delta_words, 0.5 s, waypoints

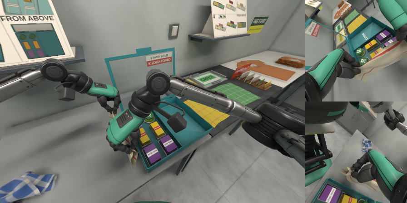R -75 311 141, -1 100 0, -87 -1 -50, 0, tips 15 34 124, 24 47 125, 7 47 125, -10 43 56, -22 42 51. L -163 309 299, 0 100 -1, -86 0 -50, 0, tips 15 -38 125, 25 -48 125, 3 -48 125, -10 -43 56, -22 -42 51. Base. Head 0 33. Camera 490, 0 66 75, 100 0 0

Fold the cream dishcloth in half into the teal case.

R right 96 down 17 away 59 tipaway 0t501522493i497491496m498491495r500500500l500500500 L right 97 down 16 away 58 tipaway 0t503474490i496511495m502508495r500500500l500500500 B500500500
